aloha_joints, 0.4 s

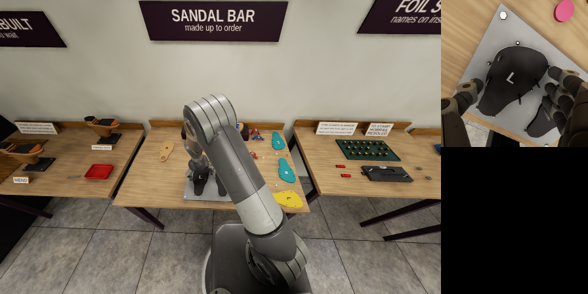R joints -39 42 -8 109 1 33 78, 497 275 884, 2 0 -100, 48 -88 1, 108, tips 0 -67 176, 30 65 178, 0 64 178, -30 64 178. Torso joints 834. Base. Camera 18 156 1700, 65 -1 -76, -1 -100 0
[-0.679, 0.728, -0.135, 1.909, 0.011, 0.578, 1.361, 0.71, 0.000, -0.067, 0.176, 0.030, 0.065, 0.178, 0.000, 0.064, 0.178, -0.030, 0.064, 0.178, 0.834, 0.000, 0.000, 0.000]

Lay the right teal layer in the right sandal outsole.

[-0.639, 0.647, -0.185, 1.977, 0.041, 0.604, 1.396, 0.72, 0.000, -0.067, 0.176, 0.030, 0.064, 0.178, 0.000, 0.065, 0.178, -0.030, 0.065, 0.178, 0.834, 0.000, 0.000, 0.000]
